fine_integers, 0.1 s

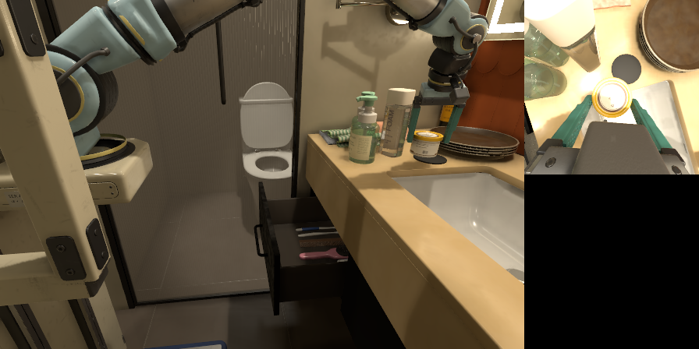R 338 -851 906, 26 -16 -95, -37 -93 5, 70. Camera -284 -369 1117, 90 -9 -42, -11 -99 -1
33757,-85135,90630,29500,-5539,4419,7020

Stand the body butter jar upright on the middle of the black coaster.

36184,-88754,90306,29046,-6761,4329,6660
